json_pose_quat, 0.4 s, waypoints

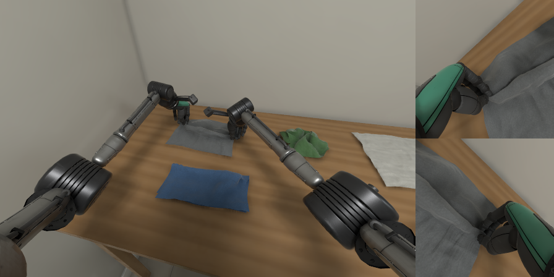R 681 -2 875, 0 -1 -100, 100 -1 0, 0, tips 16 42 123, 22 54 125, 5 53 124, -13 49 122, -28 52 109. L 702 207 912, 1 0 -100, -99 15 0, 0, tips 11 -47 121, 21 -51 125, 2 -55 126, -13 -47 122, -27 -49 109. Base. Head 9 35. Camera 128 13 1336, 75 12 -65, 15 -99 -1
{"right": {"position": [0.681, -0.002, 0.875], "rotation": [0.003, 0.712, 0.702, -0.001], "gripper": 0.000, "thumb": [0.016, 0.042, 0.123], "index": [0.022, 0.054, 0.125], "middle": [0.005, 0.053, 0.124], "ring": [-0.013, 0.049, 0.122], "little": [-0.028, 0.052, 0.109]}, "left": {"position": [0.702, 0.207, 0.912], "rotation": [0.002, -0.651, 0.759, -0.001], "gripper": 0.000, "thumb": [0.011, -0.047, 0.121], "index": [0.021, -0.051, 0.125], "middle": [0.002, -0.055, 0.126], "ring": [-0.013, -0.047, 0.122], "little": [-0.027, -0.049, 0.109]}, "base": [0.000, 0.000, 0.000], "head": [0.150, 0.618]}

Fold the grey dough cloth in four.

{"right": {"position": [0.681, -0.002, 0.889], "rotation": [0.003, 0.712, 0.702, -0.002], "thumb": [0.017, 0.060, 0.116], "index": [0.021, 0.042, 0.120], "middle": [0.005, 0.049, 0.122], "little": [-0.028, 0.051, 0.109]}, "left": {"position": [0.702, 0.207, 0.917], "thumb": [0.019, -0.072, 0.107], "index": [0.019, -0.034, 0.117], "middle": [0.005, -0.043, 0.120]}, "head": [0.150, 0.619]}
